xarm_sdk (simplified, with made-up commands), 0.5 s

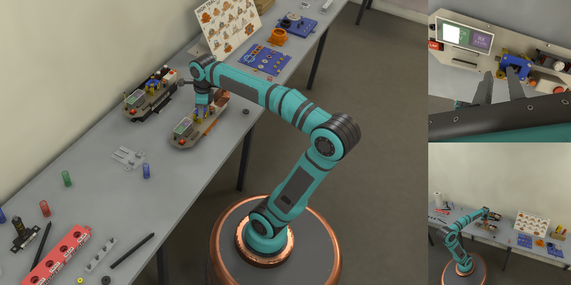R 406 -225 945, 0 0 -100, 16 -99 0, 24. Camera 201 1031 2125, 8 -68 -73, -98 -17 6
arm.set_servo_cartesian([405.7, -225.2, 945.2, 179.9, -0.3, 9.2])
arm.set_gripper_position(188)

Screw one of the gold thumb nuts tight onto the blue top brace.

arm.set_servo_cartesian([405.8, -225.4, 945.1, 179.6, 0.1, 80.4])
